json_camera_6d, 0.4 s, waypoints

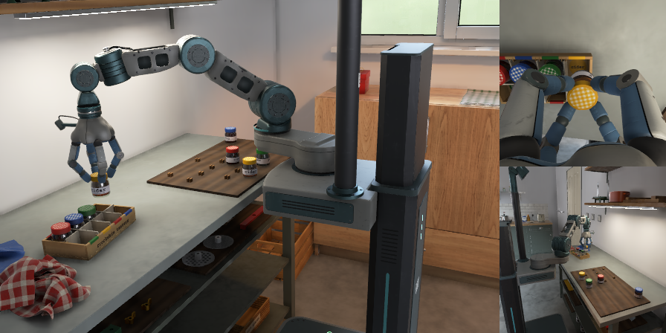R -405 20 1405, 5 94 32, 87 -19 44, 38, tips 0 -29 157, 28 0 157, 0 28 157, -29 0 157. Base. Camera 592, -3 -95 -32
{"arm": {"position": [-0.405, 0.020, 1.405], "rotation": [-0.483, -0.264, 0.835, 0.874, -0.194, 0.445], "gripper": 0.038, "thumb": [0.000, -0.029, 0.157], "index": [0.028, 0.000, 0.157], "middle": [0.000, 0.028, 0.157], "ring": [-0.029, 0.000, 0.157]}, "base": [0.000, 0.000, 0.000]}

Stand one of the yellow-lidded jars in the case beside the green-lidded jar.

{"arm": {"position": [-0.413, 0.026, 1.396], "rotation": [-0.483, -0.266, 0.834, 0.875, -0.186, 0.447], "gripper": 0.024, "thumb": [0.000, -0.015, 0.151], "index": [0.007, 0.000, 0.146], "middle": [-0.001, 0.006, 0.146], "ring": [-0.008, 0.000, 0.147]}, "base": [0.000, 0.000, 0.000]}
